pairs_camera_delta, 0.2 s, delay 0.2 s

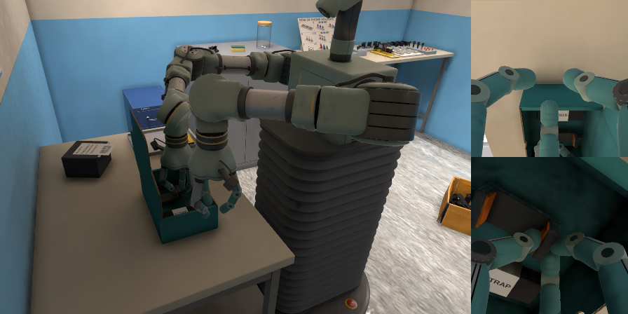R -161 93 954, -3 86 50, 90 -19 38, 6, tips 0 -15 146, 6 5 144, -8 5 144. L -49 104 696, -3 87 50, -57 40 -72, 29, tips 0 23 146, 19 -12 146, -20 -11 146. Base. Camera 602, 3 -87 -50

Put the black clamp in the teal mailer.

R: position x=+0 y=+7 z=+4 rotation rx=+0.0 ry=-0.4 rz=-0.2 grip=-6 thumb thumb_x=-1 thumb_y=+20 thumb_z=-11 index index_x=-4 index_y=-16 index_z=-7 middle middle_x=+3 middle_y=-11 middle_z=-4 | L: position x=+0 y=+0 z=+0 grip=+1 thumb thumb_x=+0 thumb_y=+0 thumb_z=+0 index index_x=+0 index_y=-1 index_z=+0 middle middle_x=+0 middle_y=+0 middle_z=+0 | base forward=+0 left=+0 turn_left=+0.0
